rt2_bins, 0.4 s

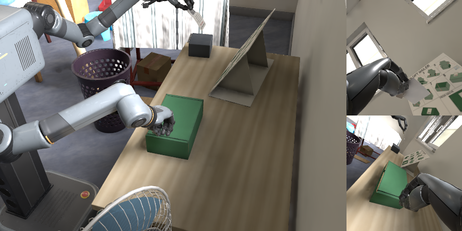R 656 -7 158, 3 14 -99, 22 97 14, 0, tips 17 40 124, 24 52 124, 6 50 124, -13 51 121. L 525 665 287, 77 4 -63, -63 -1 -77, 0, tips 16 -43 123, 24 -54 124, 6 -54 124, -13 -49 119. Base. Camera 1008 -765 926, -28 71 -64, 93 36 -2

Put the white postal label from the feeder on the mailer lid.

0 128 128 128 128 128 128 255 128 128 128 128 128 128 128 128 128 128 128 128 161 71 167 127 148 111 254 128 128 128 128 128 128 128 128 128 128 128 128 128 128 128
